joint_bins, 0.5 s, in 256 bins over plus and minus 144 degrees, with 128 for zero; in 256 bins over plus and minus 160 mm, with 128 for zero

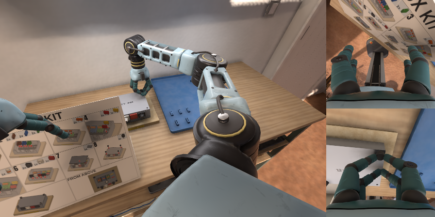R joints 72 72 -68 75 -94 97 -54, 469 -498 96, -7 5 -100, -56 -83 0, 10, tips 19 -14 130, 19 13 130, -19 5 127, -19 -4 127. L joints 115 6 -89 83 -66 96 -12, 409 -52 266, 0 0 -100, 0 -100 0, 112, tips 19 66 131, 19 -66 131, -19 -66 131, -19 66 131. Torso joints 690. Base. Head -59 45. Camera 95 -72 542, 36 -60 -71, -86 -51 0

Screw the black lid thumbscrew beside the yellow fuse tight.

127 128 129 128 129 125 170 0 128 128 128 128 127 127 128 128 128 128 128 128 128 128 128 128 128 128 128 255 128 128 128 128 128 128 128 128 128 128 128 128 129 128 128 128 128 128
